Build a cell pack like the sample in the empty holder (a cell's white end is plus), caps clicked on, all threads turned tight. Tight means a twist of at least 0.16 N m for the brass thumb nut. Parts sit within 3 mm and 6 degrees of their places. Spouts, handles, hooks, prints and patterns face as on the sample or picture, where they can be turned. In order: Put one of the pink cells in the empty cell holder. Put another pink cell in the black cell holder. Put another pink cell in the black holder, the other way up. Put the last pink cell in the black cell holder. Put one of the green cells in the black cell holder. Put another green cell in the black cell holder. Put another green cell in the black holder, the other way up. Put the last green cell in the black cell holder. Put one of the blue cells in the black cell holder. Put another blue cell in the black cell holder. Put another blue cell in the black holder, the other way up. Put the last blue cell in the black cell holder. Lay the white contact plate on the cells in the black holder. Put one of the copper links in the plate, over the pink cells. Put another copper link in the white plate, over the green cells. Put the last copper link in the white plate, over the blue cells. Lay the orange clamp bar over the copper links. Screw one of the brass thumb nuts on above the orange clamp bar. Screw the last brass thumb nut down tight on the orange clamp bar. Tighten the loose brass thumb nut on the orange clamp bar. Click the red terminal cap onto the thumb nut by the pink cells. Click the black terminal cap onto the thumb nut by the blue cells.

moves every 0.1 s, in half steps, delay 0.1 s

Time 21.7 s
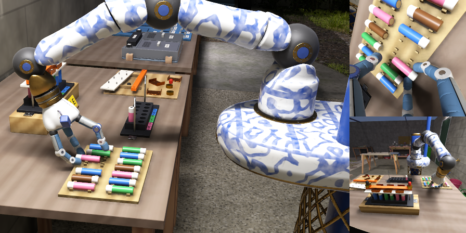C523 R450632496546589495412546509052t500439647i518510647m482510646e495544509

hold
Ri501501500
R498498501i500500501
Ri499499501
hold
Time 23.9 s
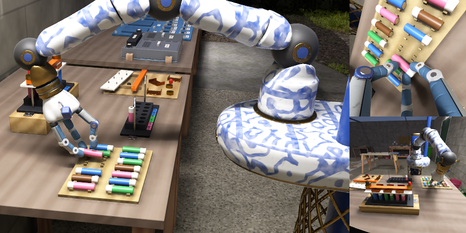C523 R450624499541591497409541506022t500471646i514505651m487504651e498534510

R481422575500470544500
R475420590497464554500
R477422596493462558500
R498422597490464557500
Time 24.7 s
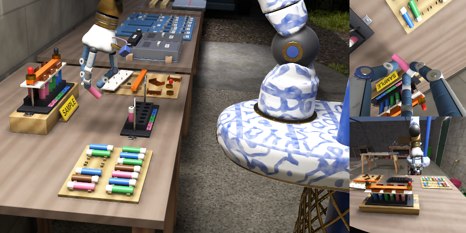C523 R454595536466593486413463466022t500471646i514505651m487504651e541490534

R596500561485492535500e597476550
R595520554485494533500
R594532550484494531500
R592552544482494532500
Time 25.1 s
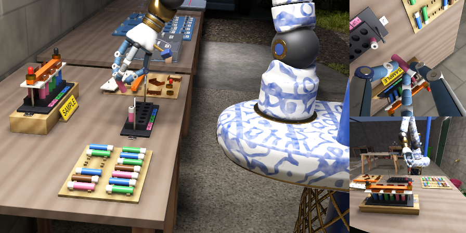C523 R471596546446581476426441467022t500471646i514505651m487504651e556486542

R580570535484492534500
R552572522487494526500
R522564508493494516500
R506554498
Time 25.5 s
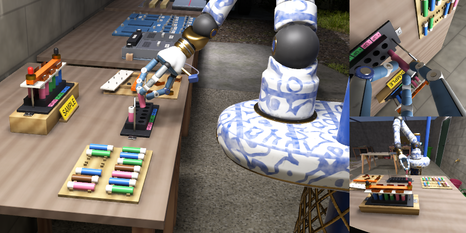C523 R484610552431564465443423472022t500471646i514505651m487504651e573504576

R500540500
R500520500
R500506500
hold
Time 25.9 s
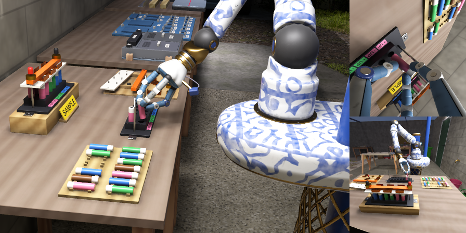C523 R484616552431563465444423471022t500471646i514505651m487504651e574510582

R500500500
hold
hold
R504518492499498498500e554570551
R501520494500500503500e606634584
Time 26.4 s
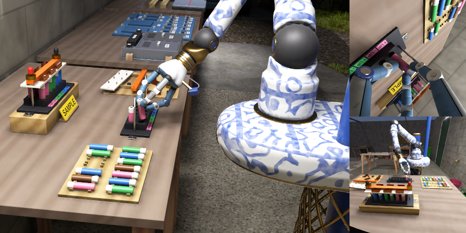C523 R484616552431564465443423471022t500471646i514505651m487504651e574510582

R495506507502502506500e585614557
R493502503e530554522
R487506500e504526512
R491508502
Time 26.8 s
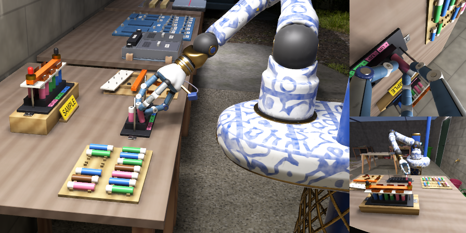C523 R483619552430563466445422471023t500471646i514506651m487504651e588532594

R496508501
R500508500
hold
hold
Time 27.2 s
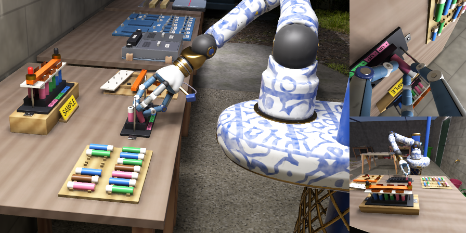C523 R482620552430562466445422471023t500471646i513508651m486506651e589534596

hold
hold
hold
R507500502504500492500e473452483
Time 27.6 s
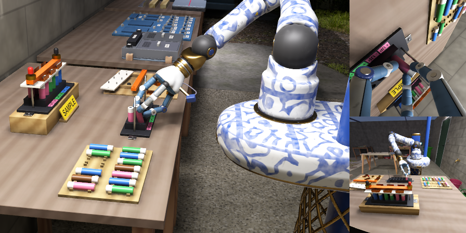C523 R482620552430563466445422471023t500471646i514505651m487505651e589535596

R512502506509500482500
R510506502511500478500
R504508502511500478500
R500508503511502478500e417422442
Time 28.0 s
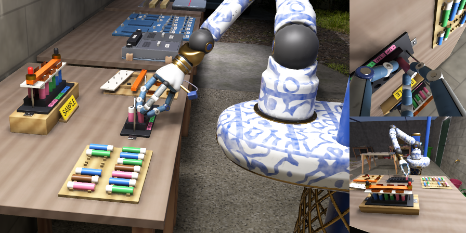C523 R484622553438572470436431466023t500471646i514505651m487505651e579520589

R498504501512502480500e423432437
R498502501507500487500e447456453
R498500501503500495500e477482478
hold
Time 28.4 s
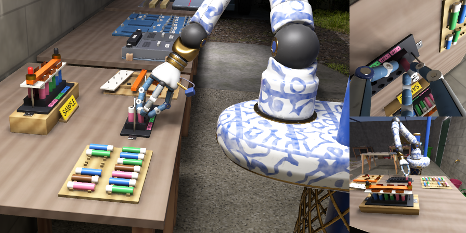C523 R484623553447581475428441463022t500471646i514506651m487505651e564506577

hold
Rt500488500i502501500m498501500
R500500500t500472501i504502500m496502500
Rt500472501i505504499m494504499
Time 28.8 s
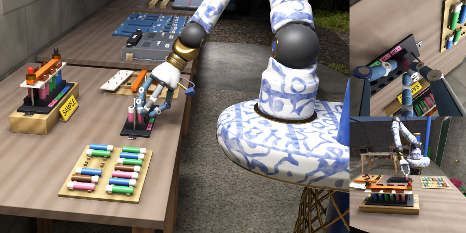C523 R484623553447581475428441463029t500464647i515506651m486505651e564506577

Rt500480500i505505499m496504499
Rt500491499i501502499m499502499
Ri499501498m500501498
Rm500501498
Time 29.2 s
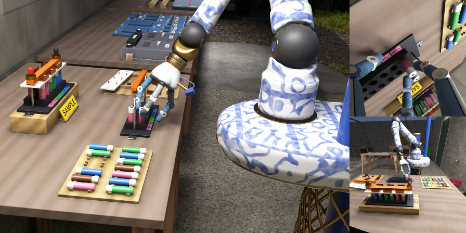C523 R484623553447581475428441463052t500439647i519510650m482509650e564506577

Ri499500498
Rm499501499
hold
hold
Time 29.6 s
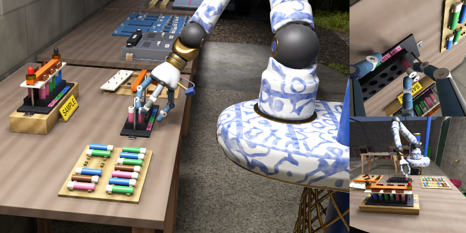C523 R484623553447581475428441463052t500438647i517510648m482509648e564506577

hold
hold
hold
hold
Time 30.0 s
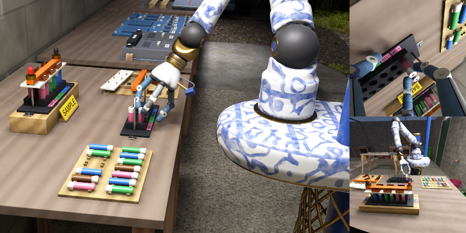C523 R484623553447581475428441463052t500438647i517510648m482510647e564506577

R500484500
R498464501500496500500
R496442498502484499500
R493424495503472495500
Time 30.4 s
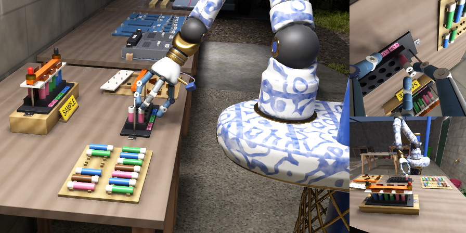C523 R484616553448581473430442459052t500438647i517510648m482510647e559496564

R490420485505456491500i501501499m500501499
R486430473508444488500
R479452452511438488500
R473472432512434490500
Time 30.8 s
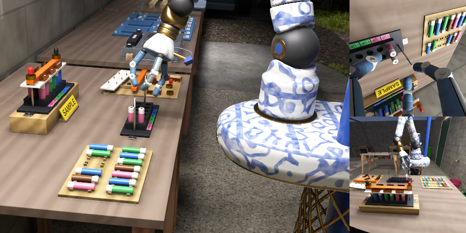C523 R482602546468587462447450431053t500438647i518510647m482510646e553489547

R470492416514434491500
R469506412512436493500
R471516407513436494500
R474522411515438496500
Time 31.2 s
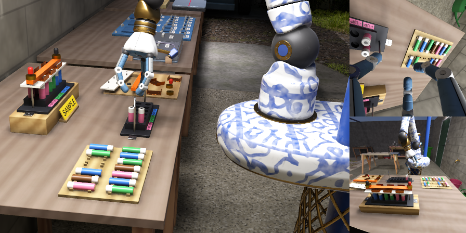C523 R477602528492592461484461410053t500438647i518511647m482510646e543492543

R474524408516436500500
R475524409514436501500
R476524406515436503500
R474524408515436506500
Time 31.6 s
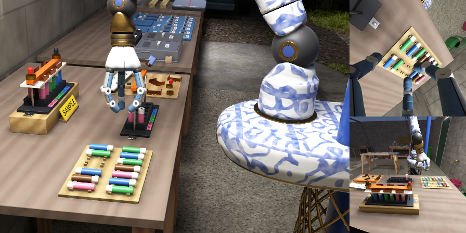C523 R472608508508596473528471408053t500438647i518511647m482510646e529497537

R476524406513436507500
R477522408512436508500
R477522408512436511500
R480524408510438512500
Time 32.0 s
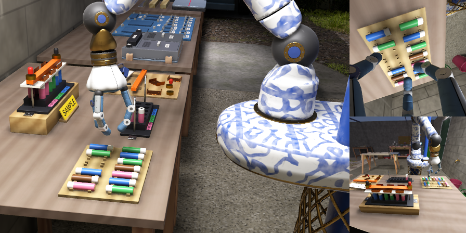C523 R467613489512598487570483431053t500438647i518511647m482510646e518504526

R479524411510438512500
R479526414509438514500
R481530423506442513500
R484534436503450513500
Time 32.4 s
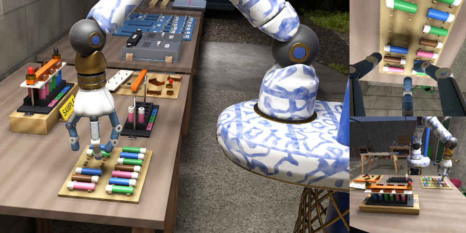C523 R463619471506600498595493468053t500438647i518511647m482510646e511511514

R488534453502460512500
R493526469502472509500
R497514484499484506500
R499504496
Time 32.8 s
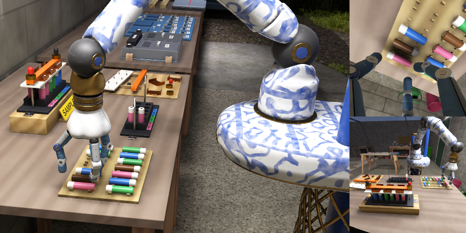C523 R461625463501600500600499490053t500438647i518511647m482510646e508515509

hold
hold
hold
hold
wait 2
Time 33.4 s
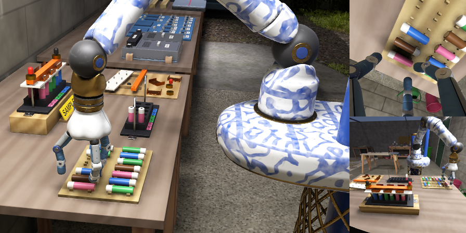C523 R460625463500600499600500490053t500438647i518511647m482510646e508515509

hold
R498510504
R497522505
R498528504
R504524502
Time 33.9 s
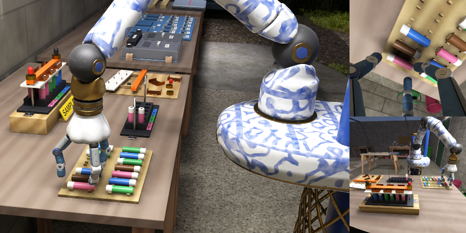C523 R460628464500600500600500490053t500438647i518511647m482510646e508516509

R508514501
R513506500
R519500498
R524498498
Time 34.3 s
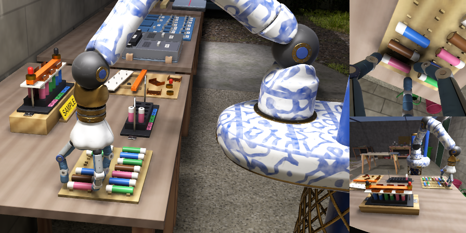C523 R463630464500600499600500490053t500438647i518511647m482510646e507517508

R527500499
R522500498501500502500
R500498500502500512500
R478498502502500522500
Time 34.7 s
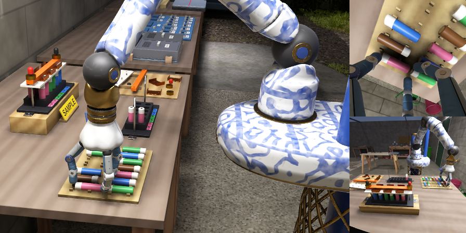C523 R467630464498600500600502490053t500438647i518511647m482510646e509514508

R483502501503500529500
R499506498502500532500
R509506498504500533500
R507504499504500530500
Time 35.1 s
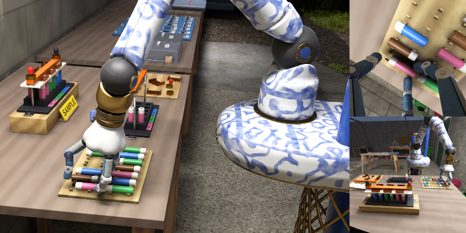C523 R464632464474597502596526490053t500438647i518511647m482510646e517508497

R503500500502500519500
R500498500
R498500501
hold
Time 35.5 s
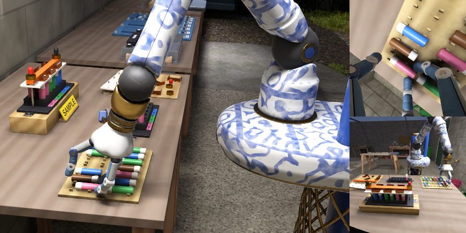C523 R464632464466594503594534490053t500438647i518510647m482510646e521506491

R500500500
hold
Rt500513500i492495500m508495500
Rt500526500i491495501m509495501
Ri491495500m509495500
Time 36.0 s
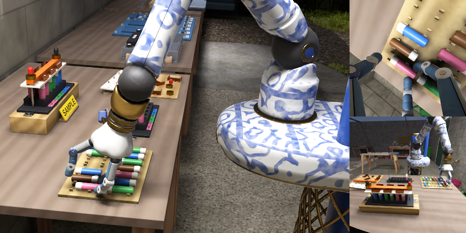C523 R464632464466594503594534491043t500446647i515508647m485509647e521506490

Ri490495498m510495499
Ri488495497m511495498
Ri486495496m514495497
Ri483496494m514496495
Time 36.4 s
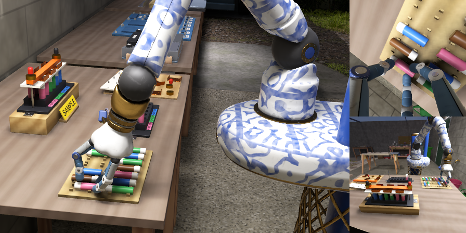C523 R464632464466594503594534491026t500464647i512504649m487505650e522506491

Ri479496490
Ri478499490
hold
hold
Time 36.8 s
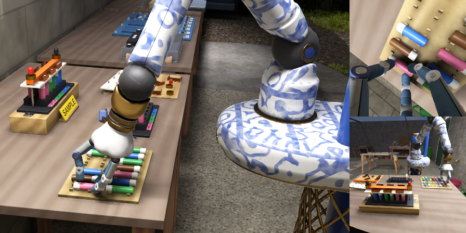C523 R464632464466594503594534490025t500464647i509503649m485504651e522506491

Rt500477500i509505500m497502500
Rt500474500m496503500
Ri509504500m496504499
Ri510505499
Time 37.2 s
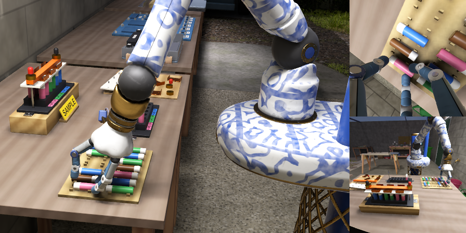C523 R464632464467594503594534491046t500442647i515506648m483506651e521506491

Ri504503499m500502498
Ri500502499m501502498
Ri498501500m501502498
hold
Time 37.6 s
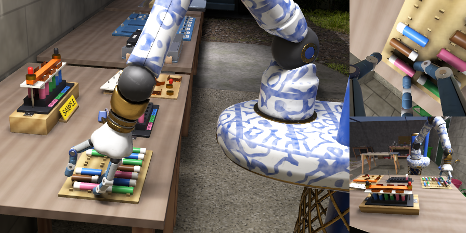C523 R464632464466594503594534491053t500438647i519510647m483509648e521506490

Ri499501500m499501499
Rm499501499
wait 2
R498492501500500490500
R498484501498500478500i500500499
R497476505496502470500
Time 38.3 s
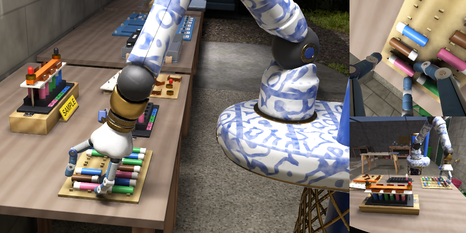C523 R464631464471596503595529490053t500438647i518511647m482510647e518507497

R498470504495502463500
R498472501495500463500
R498478501496500470500
R500488500497500484500
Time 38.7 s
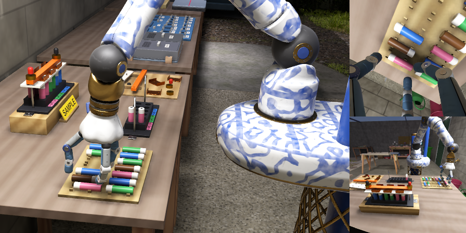C523 R464625464493600501599507490053t500438647i518511646m482510647e512511507

hold
hold
hold
R497514500
